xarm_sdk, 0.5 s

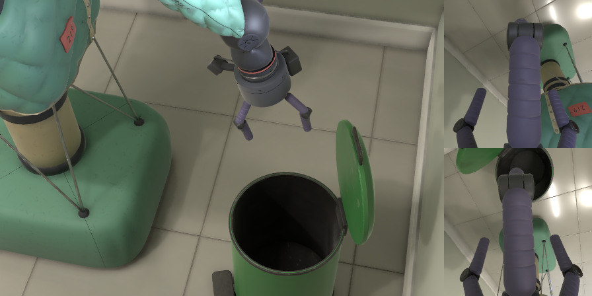R 613 -182 714, 21 6 -98, 22 -98 -1, 102. L 494 32 805, 0 0 -100, 0 -100 0, 102. Camera 739 -933 1735, -17 54 -82, 97 23 -5
right.set_servo_cartesian([612.9, -181.8, 714.1, -179.2, -12.5, 12.5])
right.set_gripper_position(849)
left.set_servo_cartesian([493.8, 31.5, 804.8, -179.9, 0.0, 0.0])
left.set_gripper_position(850)

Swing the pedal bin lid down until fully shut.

right.set_servo_cartesian([705.1, -118.9, 640.7, -180.3, -19.7, 19.2])
left.set_servo_cartesian([493.8, 31.5, 804.7, -180.0, 0.1, 0.0])
